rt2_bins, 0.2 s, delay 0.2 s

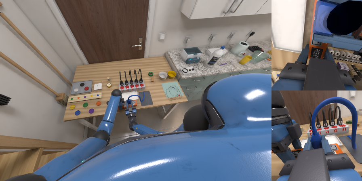R 477 -97 81, 99 -14 0, -14 -99 0, 33. L 486 -10 35, 0 1 -100, -99 15 0, 50. Camera 93 -24 870, 51 -19 -84, -35 -94 0

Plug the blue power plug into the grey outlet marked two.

0 128 128 122 128 128 128 255 128 128 128 128 128 128 147
